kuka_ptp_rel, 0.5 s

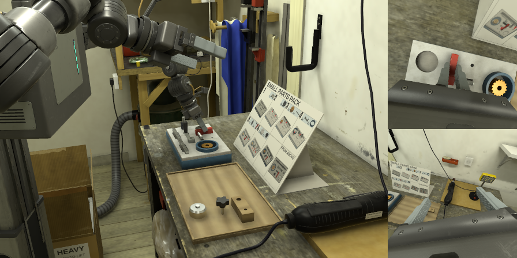R joints 114 60 -74 142 -71 -20 -52, 514 -237 534, 82 37 -43, 53 -78 34, 110. L joints 74 73 -111 105 -34 -29 -52, 471 519 73, 42 10 -90, 30 -95 3, 15. Torso joints 930. Camera 549 -1079 722, -7 92 -38, 100 6 -4

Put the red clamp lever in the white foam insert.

R: PTP_REL {A1 0.14, A2 -0.07, A3 0.00, A4 0.10, A5 -0.12, A6 0.04, A7 0.21}
L: PTP_REL {A1 2.07, A2 -2.45, A3 -3.52, A4 -1.39, A5 -1.02, A6 -0.47, A7 1.74}
L: GRIP(0.0)
